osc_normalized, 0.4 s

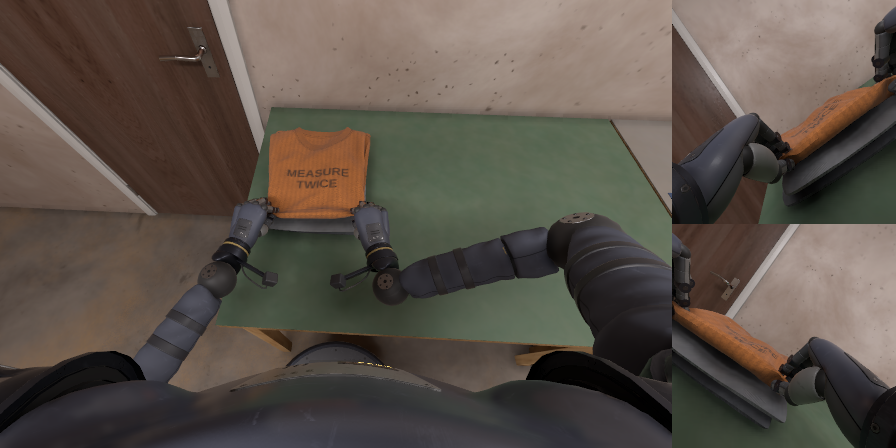R 486 -50 893, 70 17 -70, 69 12 72, 1, tips 20 37 125, 20 56 127, 3 50 127, -13 47 121, -28 49 109. L 495 160 892, 68 -23 -69, -67 18 -72, 1, tips 14 -35 125, 21 -52 126, 1 -51 127, -13 -47 122, -27 -49 110. Base. Head 0 60. Camera 117 0 1491, 50 0 -87, 0 -100 0

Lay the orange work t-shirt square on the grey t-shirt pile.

[-0.047, 0.002, -0.035, 0.009, -0.024, -0.001, 1.00, 0.000, 0.000, 0.000, 0.000, 0.000, 0.000, 0.000, 0.000, 0.000, 0.000, 0.000, 0.000, 0.000, 0.000, 0.000, -0.040, 0.001, -0.037, -0.013, -0.014, 0.000, 1.00, 0.000, 0.000, 0.000, 0.000, 0.000, 0.000, 0.000, 0.000, 0.000, 0.000, 0.000, 0.000, 0.000, 0.000, 0.000, 0.000, 0.000, 0.000, 0.000, 0.000]
